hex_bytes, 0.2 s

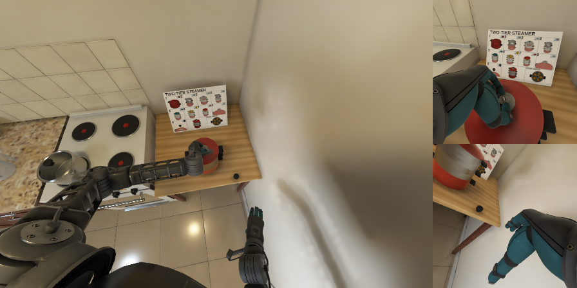R 165 762 -23, 20 98 8, 23 -13 96, 96, tips 15 -12 123, 21 106 124, 4 106 125, -13 107 122. L -69 735 345, 40 86 32, 64 -2 -77, 9, tips 18 -29 107, 18 -61 108, 7 -45 65, -10 -42 58. Base. Head 25 63. Camera 1750, 0 89 45, 100 0 0

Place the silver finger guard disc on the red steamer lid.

800800800800800800000800800800800800800800800800800800800800800800800800800FFF8008008008008008008008007EB8007F67F0800800800800800
